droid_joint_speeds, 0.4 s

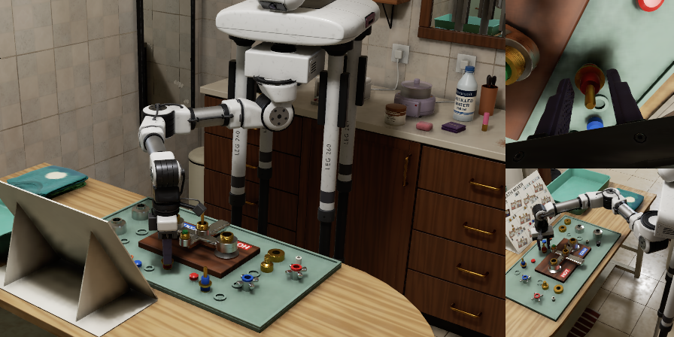R joints 54 90 -92 89 -90 87 -83, 795 -87 49, 1 1 -100, 88 48 1, 36. Torso joints 608. Base. Camera 2271 661 935, -88 -31 -36, -35 94 3

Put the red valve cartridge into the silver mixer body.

[0.00, 0.00, 0.00, 0.00, 0.00, 0.00, 0.00, 0.93, 0.000, 0.000, 0.000, 0.000]
